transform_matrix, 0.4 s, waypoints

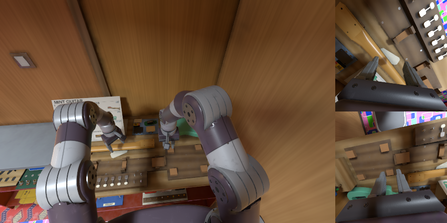R 431 -55 199, 0 -1 -100, 0 100 -1, 30. L 511 237 123, 0 0 -100, -70 72 0, 68. Base. Camera 25 -7 841, 71 -8 -70, -10 -99 0
right matrix: -1.000 0.000 0.001 0.431 0.000 1.000 -0.006 -0.055 -0.001 -0.006 -1.000 0.199; gripper: 0.030
left matrix: -0.716 -0.698 -0.003 0.511 -0.698 0.716 -0.003 0.237 0.004 0.000 -1.000 0.123; gripper: 0.068
base: 0.000 0.000 0.000

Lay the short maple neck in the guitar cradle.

right matrix: -1.000 0.000 -0.001 0.435 0.000 1.000 0.000 -0.052 0.001 0.000 -1.000 0.201
left matrix: -0.329 -0.944 0.000 0.545 -0.944 0.329 -0.002 0.274 0.002 -0.001 -1.000 0.103
